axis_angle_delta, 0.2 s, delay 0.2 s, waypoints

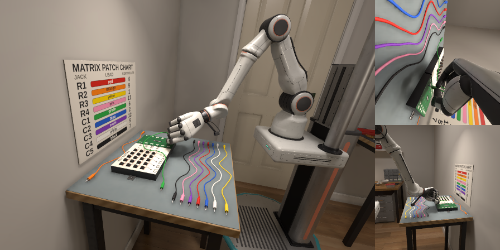R 677 113 61, 83 -21 -51, 24 97 -1, 0, tips 24 53 154, 26 77 156, 9 64 89, -15 60 80, -31 59 72. Base. Camera 587 861 413, 0 -94 -34, -100 -3 9

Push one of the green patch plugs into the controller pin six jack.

position: -0.4 0.1 -0.4; rotation: 0.96 0.14 -0.24 0.7; thumb: 0.3 2.1 -1.2; index: 0.5 -2.1 -1.4; middle: 0.0 0.0 0.0; ring: 0.0 0.0 0.0; little: 0.1 0.0 0.0
base: 0.0 0.0 0.0
